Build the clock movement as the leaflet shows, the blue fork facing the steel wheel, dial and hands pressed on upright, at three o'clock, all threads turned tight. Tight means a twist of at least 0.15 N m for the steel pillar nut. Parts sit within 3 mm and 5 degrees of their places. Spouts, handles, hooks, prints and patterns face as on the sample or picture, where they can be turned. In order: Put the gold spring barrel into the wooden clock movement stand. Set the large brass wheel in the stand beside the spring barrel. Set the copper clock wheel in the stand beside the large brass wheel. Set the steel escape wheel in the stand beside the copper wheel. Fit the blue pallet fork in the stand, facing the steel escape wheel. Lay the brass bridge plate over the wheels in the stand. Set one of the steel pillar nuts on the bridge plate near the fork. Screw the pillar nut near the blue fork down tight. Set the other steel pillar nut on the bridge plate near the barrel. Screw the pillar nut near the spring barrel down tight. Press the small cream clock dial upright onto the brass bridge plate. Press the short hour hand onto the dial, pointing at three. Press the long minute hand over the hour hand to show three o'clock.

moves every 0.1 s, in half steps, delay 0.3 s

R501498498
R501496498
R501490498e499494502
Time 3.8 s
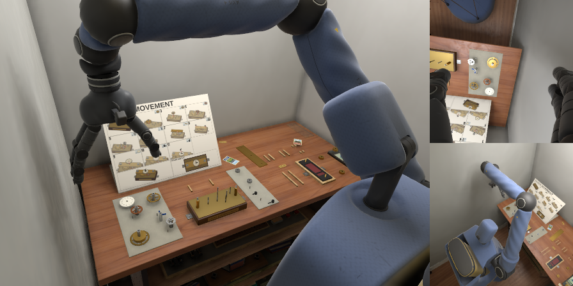C532 R445597385500600500414500449152t500408677i515590678m485590678e547518427

R501482498e499486502
R501476498e498478503
R502470497e498472503
R502462497e498466503
R503454499e499460502
R503448499e501456498
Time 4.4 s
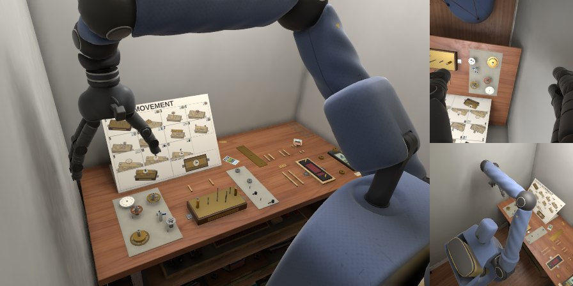C532 R445594385500600500414500449152t500408677i515590678m485590678e547515426

R501446498e502454494
R502450497e501456496
R502456497e497460501
R501458498e498462503
R501458498e499460502
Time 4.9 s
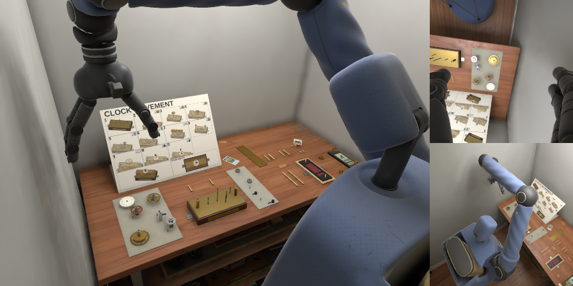C532 R445581385499600500414499449152t500408677i515590678m485590678e548503426

R501456498e499460502
R502458497e498460503
R502456497e498460503
R501454498e499458502
R501456498e499458502
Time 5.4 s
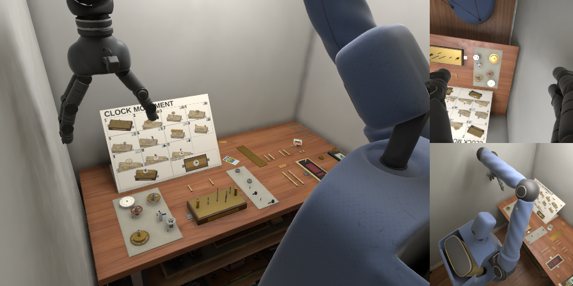C532 R445570385500600500414500449152t500408677i515590678m485590678e548492425

R502454497e499458502
R502456497e499460502
R501456498e499460502
R501456498e499460502
R501456498e499460502
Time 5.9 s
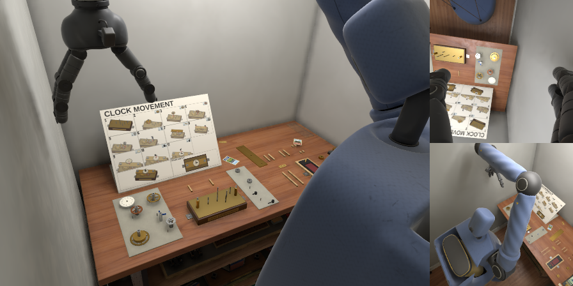C532 R445559385500600500414500449152t500408677i515590678m485590678e548481425

R502458497e499460502
R502460497e498462503
R502454497e499460502
R501456498e498460503
R501456498e498458503
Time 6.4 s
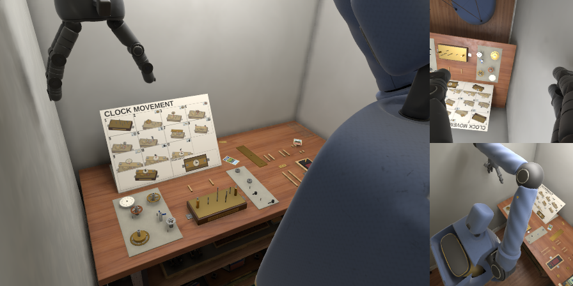C532 R445548385500600500414500449152t500408677i515590678m485590678e548469425

R503452499e499456502
R504452498e500458500
R502458497e499462502
R502460497e498462503
R501458498e498460503
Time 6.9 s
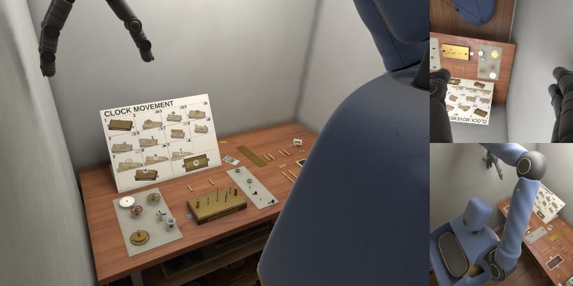C532 R445536385500600500414500449152t500408677i515590678m485590678e548458425

R501456498e499458502
R502454497e497460501
R502454497e497460501
R502456497e499460502
R501458498e499460502
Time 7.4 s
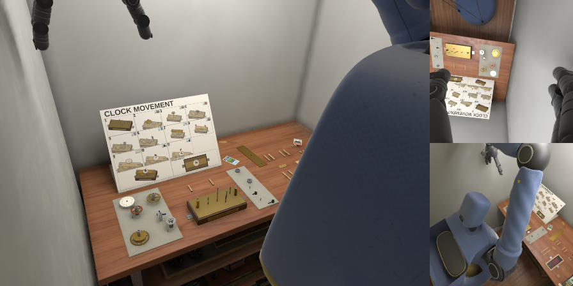C532 R445525385500600500414500449152t500408677i515590678m485590678e548447426

R501460498e497462505
R502468497e496464509
R502476497e496472509
R501482498e498484506
hold
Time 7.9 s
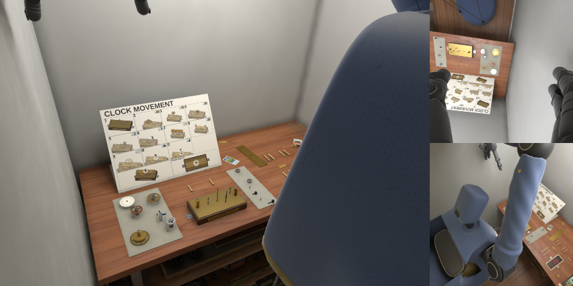C532 R445514385500600500414500449152t500408677i515590678m485590678e548436426

hold
hold
B497497505
B491489517
B483479533
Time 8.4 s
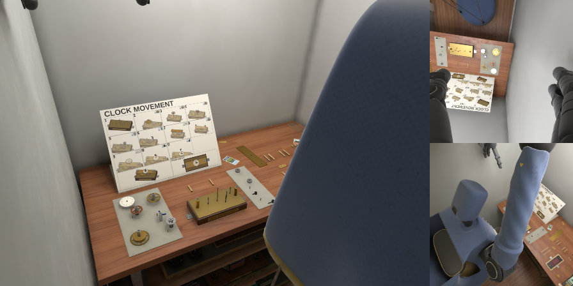C532 R445511385500600500414500449152t500408677i515590678m485590678e547432427

R514492495 B476470547
B470463558
B467457567
B464454572
B464453573
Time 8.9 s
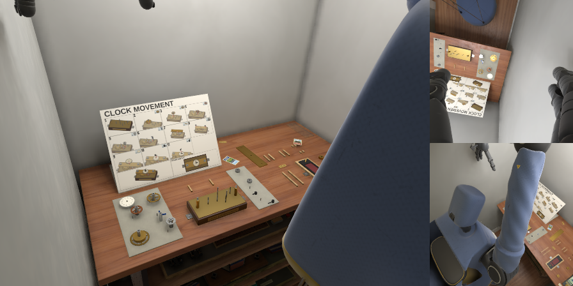C532 R453511368500600500420500440152t500408677i515590678m485590678e550431422

B465454570
B468458565
B472465555
B478473542
B486483527
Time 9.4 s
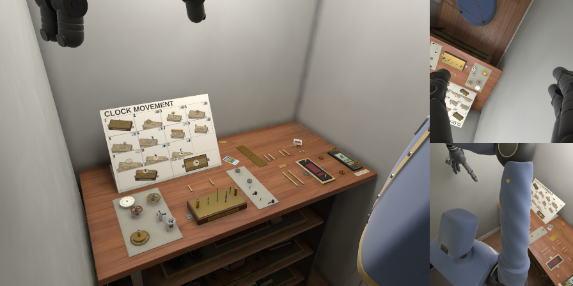C532 R480510332500600500438500421152t500408677i515590678m485590678e559431409

B494492512
hold
hold
hold
hold
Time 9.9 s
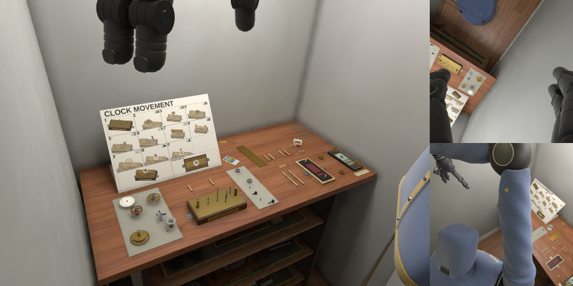C532 R494510319499600500447499415152t500408677i515590678m485590678e565432403

hold
hold
hold
hold
hold
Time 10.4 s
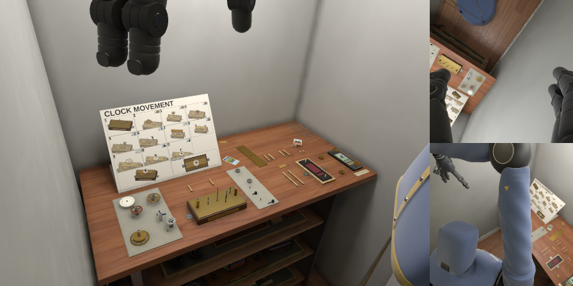C532 R494510319500600500447500415152t500408677i515590678m485590678e565431403

hold
hold
hold
hold
hold
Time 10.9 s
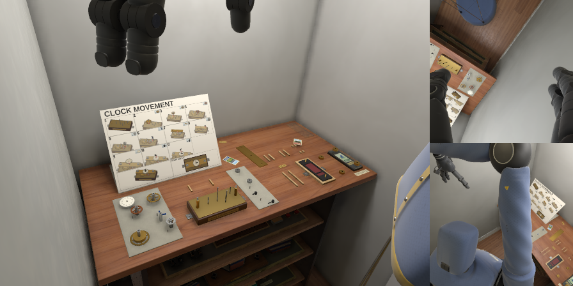C532 R493510319500600500447500415152t500408677i515590678m485590678e565431403

hold
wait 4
R498510508500498500500t500508500i500492500m500492500e506496506
R491524521500494500500t500512500i500488500m500488500e513490511
R483546536500490500500t500511500i500489500m500489500e510494527
R475566552500486500500t500509499i500490499m500490499e486516546
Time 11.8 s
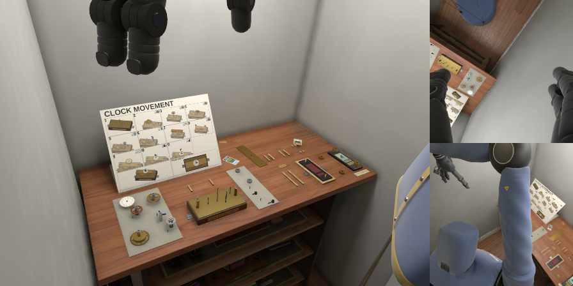C532 R493510319500600500447500415152t500408677i515590678m485590678e565431403

R468586560498484501500t500506499i500489499m500489499e463536563
R464598564498482501500t500506500i500489500m500489500
R464602564500482500500t500506500i500488500m500488500
R468602563501482502500t500507500i500488500m500488500
R468600560501482502500t500508500i500488500m500488500
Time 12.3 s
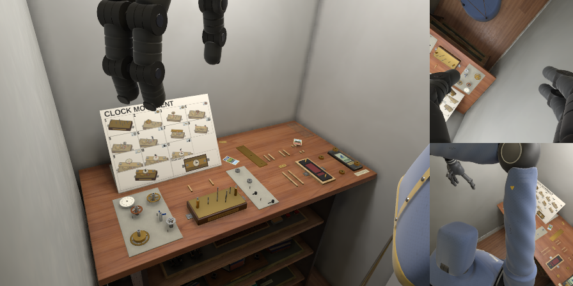C532 R487525330500600500456500410125t500424677i515572678m485572678e563433412

R468600560501482502500t500508500i500488500m500488500e468548546
R467602561501482502500t500509500i500488498m500488498e470546541
R467602561501482502500t500509500i500488493m500488493e469548539
R465602562500484500500t500510500i500488487m500488487e469552539
R466602563500484500500t500510500i500495493m500495493e468554537
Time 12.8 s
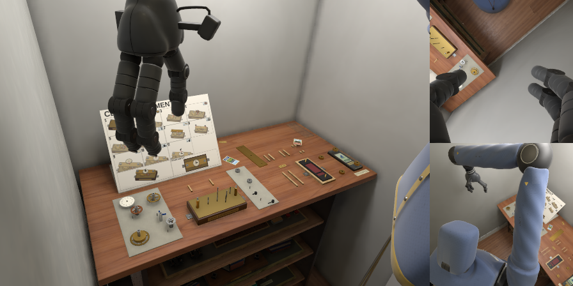C532 R477553347500600500472500404096t500435677i515554678m485554678e553446426

R465602562501482502500t500510498i500496493m500496493e470554534
R467602561501482502500t500512490i500497494m500497494e470556529
R467602561501482502500t500512485e469558528
R465600562499482503500t500510492i500498499m500498499e471558527
R465600562499484503500t500509500i500493497m500493497
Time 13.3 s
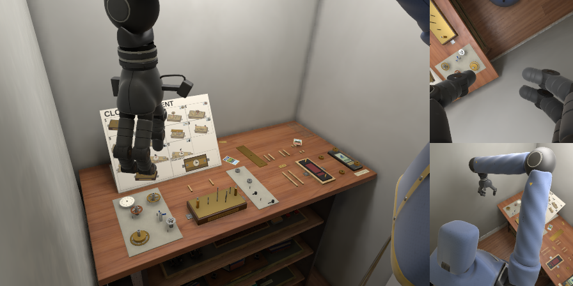C532 R467581364501600500488500401066t500450676i515538667m485538667e545459435

R465602562501484502500t500499502i500500499m500500499
R465600562501482502500t500499495i500502500m500502500
R465602562501482502500e470564511
R465602562501484502500e472564508
R464600560502484504500e472568506
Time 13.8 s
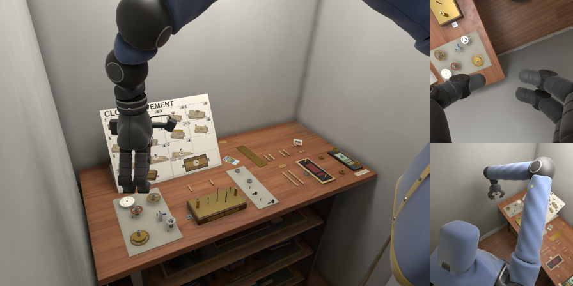C532 R458609381501600499503499400044t500465666i515532660m485532660e538475442

R463600558502482504500
R466596555501482502500e475596525
R473582546501486502500e480608540
R479564538501490502500e488600541
R488538520e492566523
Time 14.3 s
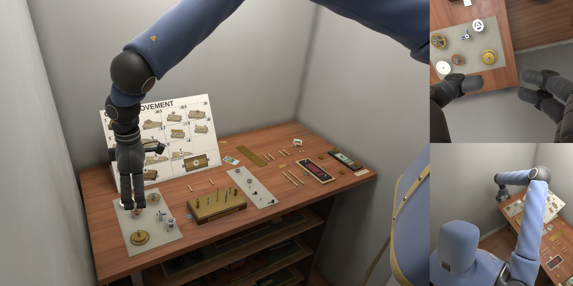C532 R448637398501600500520500402049t500463660i515535662m485535662e530492444

R496520505501498502500e496530505
Re496514497
R502500495
hold
hold
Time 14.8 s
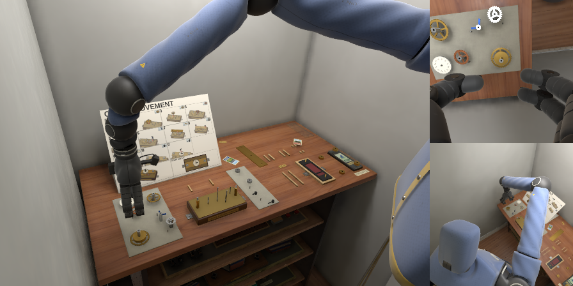C532 R443652407500600500528500404049t500463660i515535662m485535662e527511452

hold
hold
R503496496
R503494494
hold
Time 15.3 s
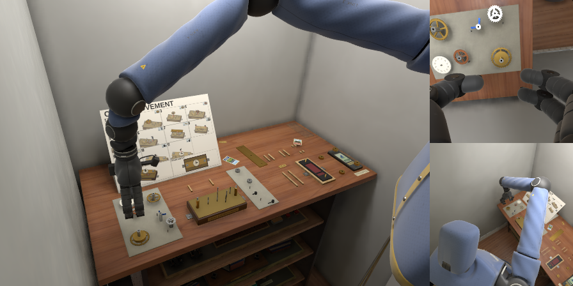C532 R443653407500600500528500404049t500463660i515535662m485535662e527511452

R501498497
hold
R501500497500498500500
R502512499500488500500
R502530499500476500500e493532499
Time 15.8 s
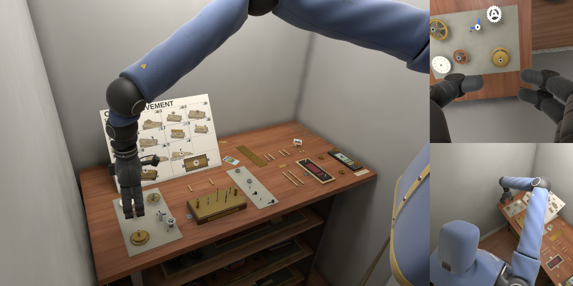C532 R443652407500600500528500404049t500463660i515535662m485535662e527511452

R502560499500464500500e490560503
R500582500500456500500e489584506
R501586502500458500500e488582499
R500570500501466502500e491566496
R501542497501480502500e496550500
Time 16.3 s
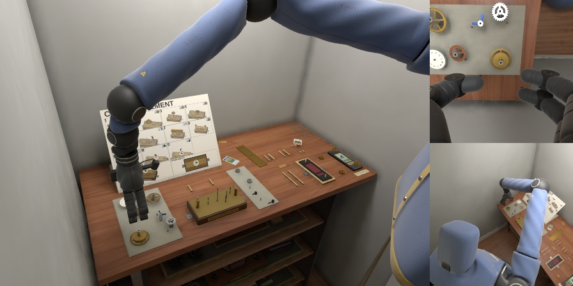C532 R443659407500600500543500410049t500463660i515535662m485535662e526517452

R504522495501492502500e499544507
R502504499
R502502499500500500500
hold
hold
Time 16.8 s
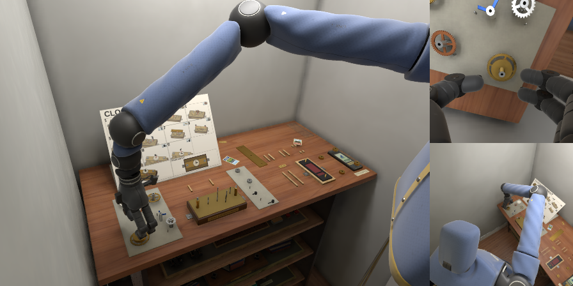C532 R443675407500600500564500423049t500463660i515535662m485535662e525532453

R501512497t500504498i500496498m500496498
R501528497t500502499i500499500m500499500
R501538497t500502499i500498499m500498499
R499540498t500501499i500499499m500499499
R501538497t500504498i500496498m500496498
